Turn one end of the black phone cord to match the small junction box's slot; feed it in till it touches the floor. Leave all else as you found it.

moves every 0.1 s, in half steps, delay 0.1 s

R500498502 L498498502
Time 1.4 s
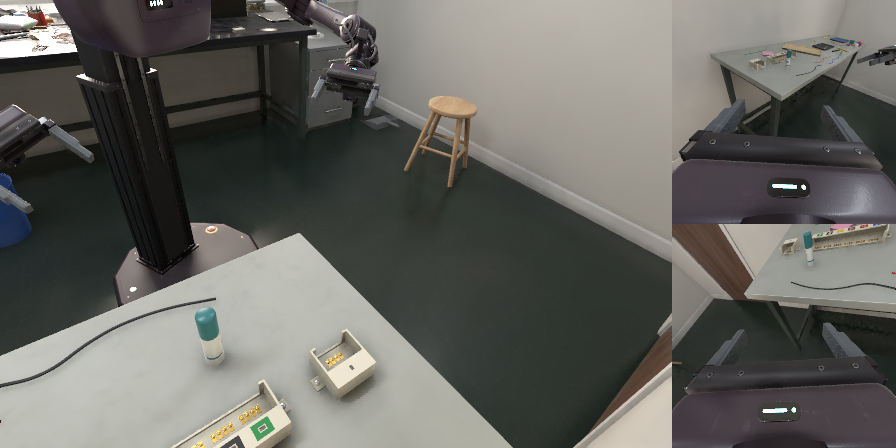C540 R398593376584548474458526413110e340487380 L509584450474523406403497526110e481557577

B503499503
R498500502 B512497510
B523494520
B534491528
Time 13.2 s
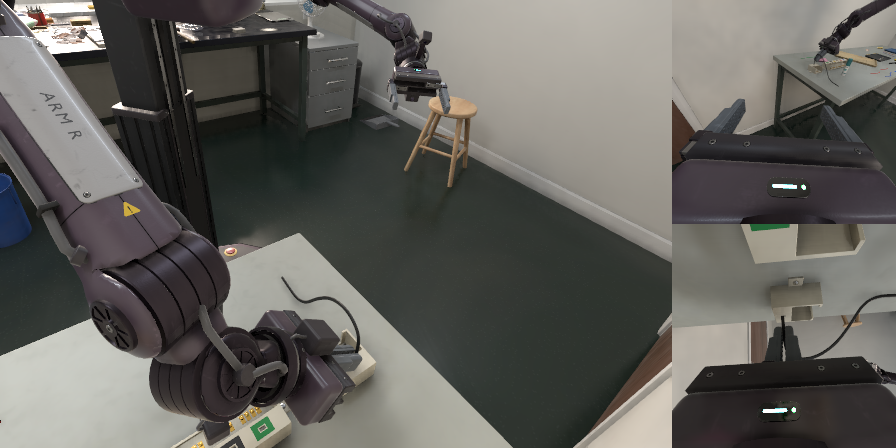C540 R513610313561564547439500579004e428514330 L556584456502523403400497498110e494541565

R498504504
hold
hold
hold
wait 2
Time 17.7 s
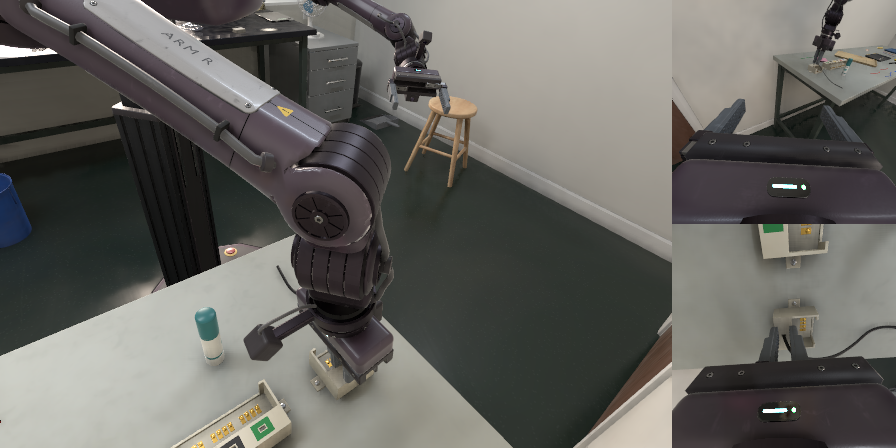C540 R511614312512599509439500579015e440513330 L556584456502523403400497498110e494540565

R474484484506500492500
R473474482509500487500
R470462480511500483530
R473448482513500484500
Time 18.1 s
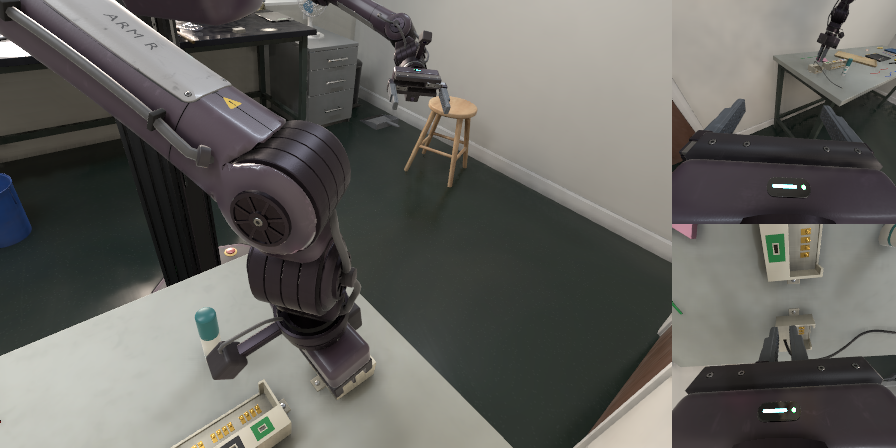C540 R505609307521597516439500579015e431508329 L556584456502523403400497498110e494540565

R480436487512498486500
R488442494506500492500
R494454499502500496500
R498474504
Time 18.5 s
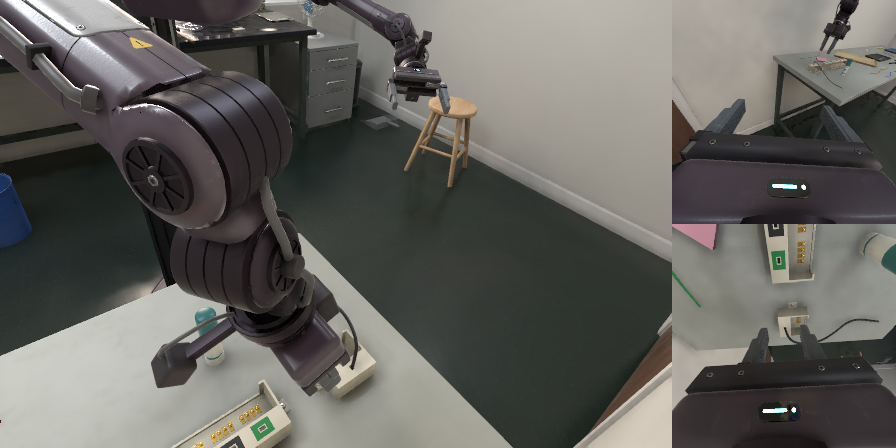C540 R502597305527594521439500579045e425503329 L556584456502523403400497498110e494540565

R499490502
hold
hold
hold
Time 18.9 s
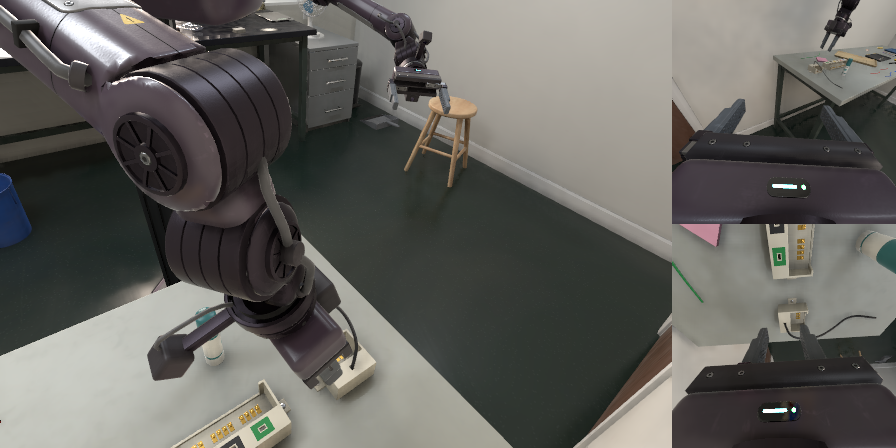C540 R502596305527594521439500579045e425503329 L556584456502523403400497498110e494540565

hold
R498498504
hold
hold
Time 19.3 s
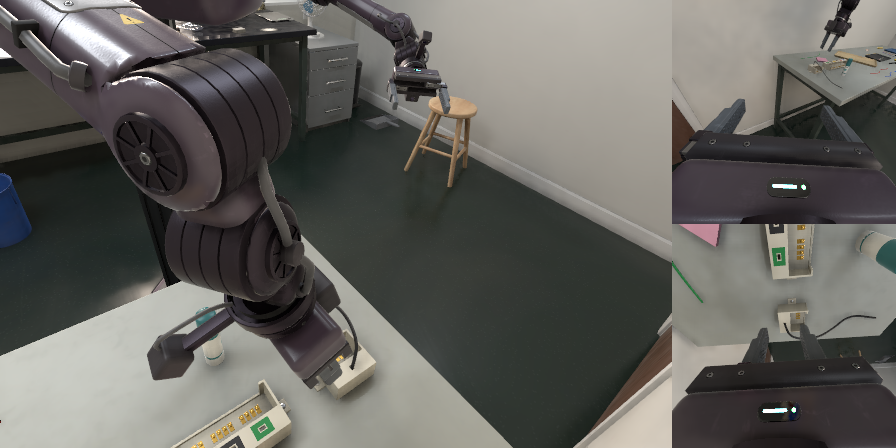C540 R502596305527594521439500579045e425503329 L556584456502523403400497498110e494540565

hold
hold
hold
hold
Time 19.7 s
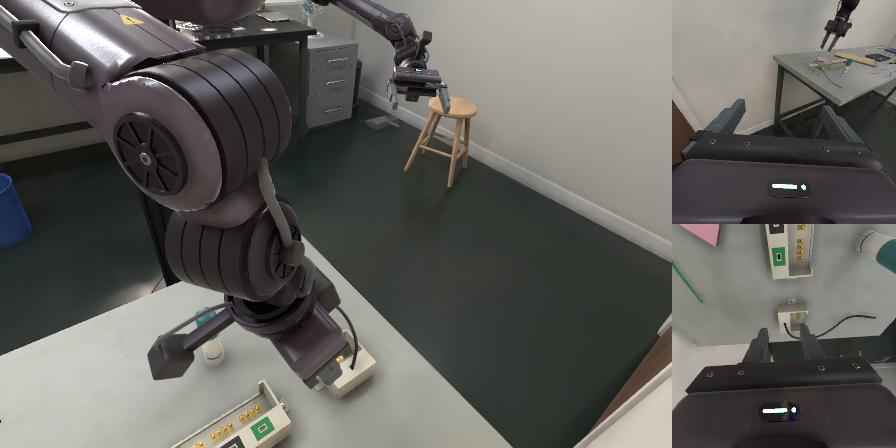C540 R502596305527594521439500579045e425503329 L556584456502523403400497498110e494540565

done
